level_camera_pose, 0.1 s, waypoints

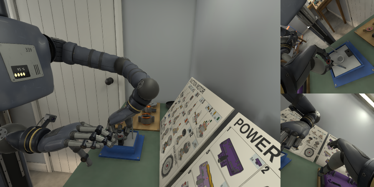R -110 246 313, 77 64 2, 64 -76 -11, 96, tips 15 -12 123, 21 106 124, 4 106 125, -13 107 122, -28 104 102. L -78 306 469, -1 100 0, 99 1 -12, 15, tips 15 -33 124, 23 -64 125, 6 -62 124, -10 -40 62, -21 -39 57. Base. Camera 372, 0 28 96, 100 1 0
R472561328577564502564424489096t500500500i500500500m500500500r500500500l500500500 L480576367499600500599501488015t500500500i500500500m500500500r500500500l500500500 B500500500

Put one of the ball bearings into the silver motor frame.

L481565368499600500600501509001t500495499i499506499m500502500r500500496l500499496
